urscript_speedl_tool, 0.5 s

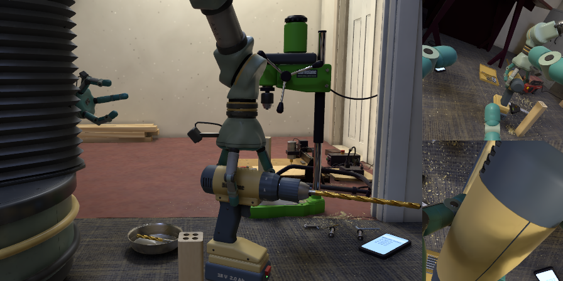R 54 223 725, -3 100 -6, 40 7 92, 55, tips 0 -30 148, 32 23 146, -29 23 147. L -264 52 1063, 94 -14 -32, -28 -84 -47, 76, tips 0 46 146, 40 -23 146, -40 -23 146. Camera 458, 0 16 99, 100 1 0

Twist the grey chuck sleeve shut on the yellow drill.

speedl(in_tool([0.000, 0.004, 0.066, 0.01, 0.00, 0.03]), a=5) # right
rq_move(183) # right
set_thumb([0.000, 0.000, 0.000]) # right
set_index([0.000, 0.000, 0.000]) # right
set_middle([0.000, 0.000, 0.000]) # right
speedl(in_tool([0.000, 0.000, 0.000, 0.00, 0.00, 0.00]), a=5) # left
rq_move(118) # left
set_thumb([0.000, 0.000, 0.000]) # left
set_index([0.000, 0.000, 0.000]) # left
set_middle([0.000, 0.000, 0.000]) # left
